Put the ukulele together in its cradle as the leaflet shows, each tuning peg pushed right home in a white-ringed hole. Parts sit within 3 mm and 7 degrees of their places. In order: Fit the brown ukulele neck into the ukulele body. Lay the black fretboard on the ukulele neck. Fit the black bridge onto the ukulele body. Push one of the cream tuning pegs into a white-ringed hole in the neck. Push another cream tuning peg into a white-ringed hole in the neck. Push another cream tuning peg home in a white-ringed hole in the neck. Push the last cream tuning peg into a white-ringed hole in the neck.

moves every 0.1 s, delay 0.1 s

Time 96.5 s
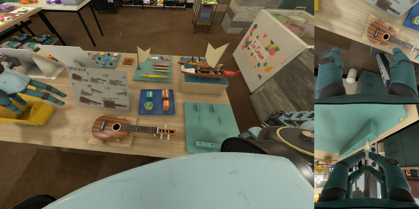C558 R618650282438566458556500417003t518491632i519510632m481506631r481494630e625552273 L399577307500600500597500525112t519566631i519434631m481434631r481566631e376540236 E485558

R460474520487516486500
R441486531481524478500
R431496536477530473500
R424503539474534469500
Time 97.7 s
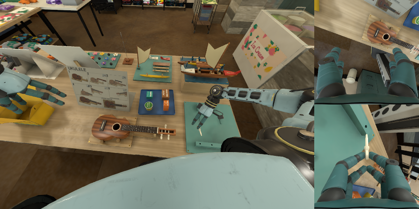C558 R556650316464577447435438456003t518491631i519510632m481506631r481494630e613563295 L399577306500600500597500525112t519566631i519434631m481434631r481566631e376540236 E485558

R428516537476533469500
R436519532479528474500
R447522527484523479500
R461526520488517484500
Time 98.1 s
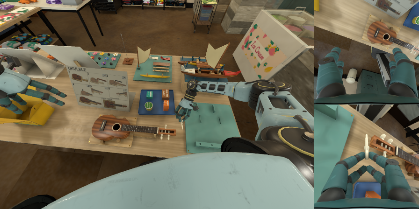C558 R537654326469573439411454491003t518491631i519510632m481506631r481494630e598572308 L399577306500600500597500525112t519566631i519434631m481434631r481566631e377540235 E485558

R473528513493512489500
R485525507496507494500
R494519503499504497500
R499511500
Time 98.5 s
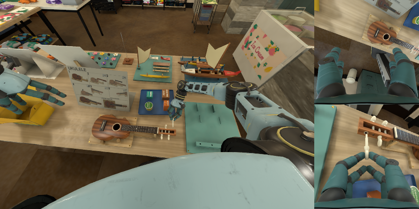C558 R528662330470571436406465506003t518491631i519510632m481506631r481494630e582579313 L399577306500600500597500525112t519566631i519434631m481434631r481566631e377540235 E485558

hold
hold
hold
hold
hold
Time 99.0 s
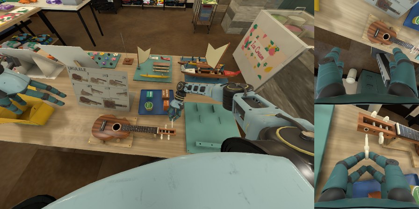C558 R528665331469571437406466507003t518491631i519510632m481506631r481494630e580580313 L399577306500600500597500525112t519566631i519434631m481434631r481566631e377540235 E485558

hold
R502499499
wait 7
R501500496499500500500
R501500493499501500500
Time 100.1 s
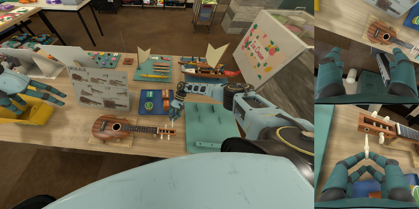C558 R529664331469571437406466507003t518491631i519510632m481506631r481494630e580580313 L399577306500600500597500525112t519566631i519434631m481434631r481566631e377540235 E485558

R501500490
R500500489499501500500
R500500489
R500499490
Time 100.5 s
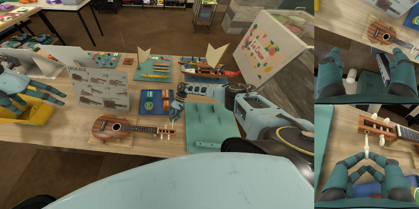C558 R529665328469571436406466508003t518491631i519510632m481506631r481494630e582580313 L399577306500600500597500525112t519566631i519434631m481434631r481566631e377540235 E485558

R500499490
R500499488
R499499486
R499499485
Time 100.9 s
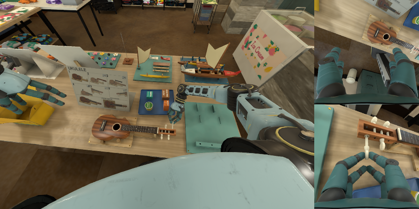C558 R528665325469570436406466509003t518491631i519510632m481506631r481494630e584580312 L399577306500600500597500525112t519566631i519434631m481434631r481566631e377540235 E485558

R499500485
R499500486
R500500488
R500500491
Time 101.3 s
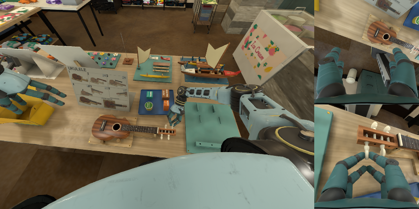C558 R528665321469570436406466509003t518491631i519510632m481506631r481494630e587580311 L399577306500600500597500525112t519566631i519434631m481434631r481566631e377540235 E485558

hold
R500499496
hold
hold
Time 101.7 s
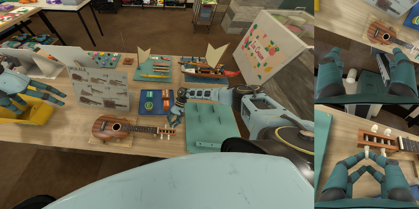C558 R528665319469570436406466509003t518491631i519510632m481506631r481494630e588579310 L399577306500600500597500525112t519566631i519434631m481434631r481566631e377540235 E485558

hold
Rt500505498i500490496m500494497r500506497
R501500498t500502499i500497499m500498499r500502499
Rt500499500i500501500m500501500r500499500
R501499498t500497500i500503500m500503500r500497500
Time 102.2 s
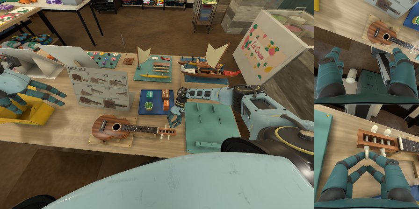C558 R528665319469570436406466509005t518490632i519511632m481506631r481493630e588579310 L399577306500600500597500525112t519566631i519434631m481434631r481566631e377540235 E485558

R503492500t500495500i500505500m500505500r500495500
R507484503t500487499i500512499m500513500r500487500
R512471508t500490499i500510499
R517460512t500494499i500506499
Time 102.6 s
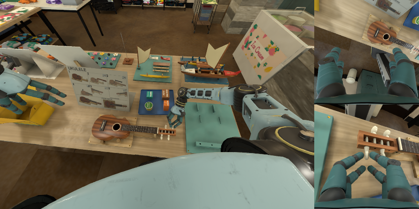C558 R528663319469570436406466509015t518485632i519516632m481511631r481489631e589578310 L399577306500600500597500525112t519566631i519434631m481434631r481566631e377540235 E485558

R521452516t500499500m500505500
R523450516
R521455515
R518463512
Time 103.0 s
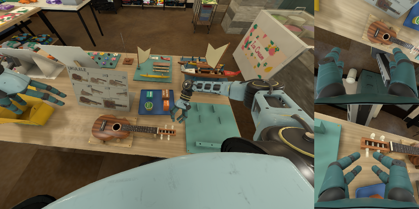C558 R534650323468571437406466509027t518479631i519521631m481520631r481480631e596571310 L399577306500600500597500525112t519566631i519434631m481434631r481566631e377540235 E485558

R513474509
R508483506
hold
R502496501
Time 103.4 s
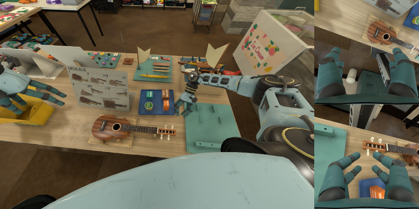C558 R539640327469570436406466509027t518479631i519521631m481521631r481479631e600567309 L399577306500600500597500525112t519566631i519434631m481434631r481566631e376540235 E485558

hold
hold
hold
hold
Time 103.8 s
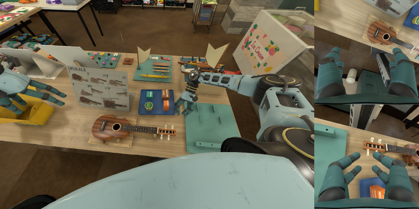C558 R539639327469570436406466509027t518479631i519521631m481521631r481479631e600567309 L399577306500600500597500525112t519566631i519434631m481434631r481566631e377540235 E485558

hold
hold
hold
hold
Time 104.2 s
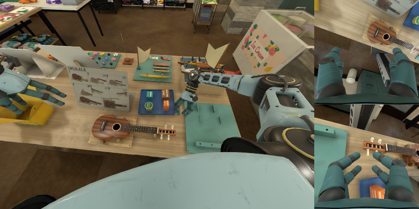C558 R539639327469570436406466509027t518479631i519521631m481521631r481479631e600567309 L399577306500600500597500525112t519566631i519434631m481434631r481566631e377540235 E485558

hold
hold
hold
hold
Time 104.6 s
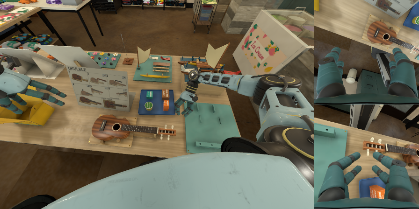C558 R539639327469570436406466509027t518479631i519521631m481521631r481479631e600567309 L399577306500600500597500525112t519566631i519434631m481434631r481566631e377540235 E485558

done
